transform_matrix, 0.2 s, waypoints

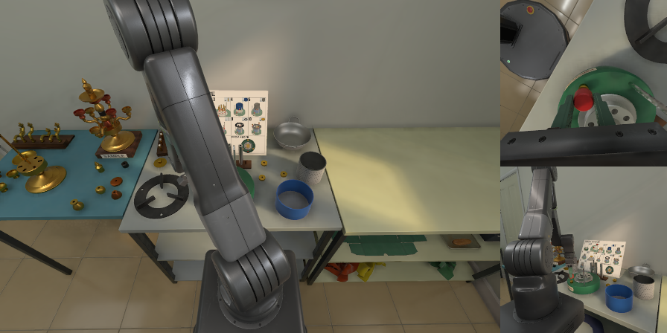R 382 133 894, 0 0 -100, 78 63 0, 31. Base. Head 0 48. Camera -90 1 1575, 67 0 -74, 0 -100 0
matrix: -0.632 0.775 0.003 0.382 0.775 0.632 -0.001 0.133 -0.003 0.001 -1.000 0.894; gripper: 0.031
base: 0.000 0.000 0.000
head: 0.001 0.839

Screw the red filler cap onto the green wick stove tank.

matrix: -0.628 0.778 0.002 0.382 0.778 0.628 -0.001 0.133 -0.002 0.001 -1.000 0.886; gripper: 0.028
head: 0.002 0.836
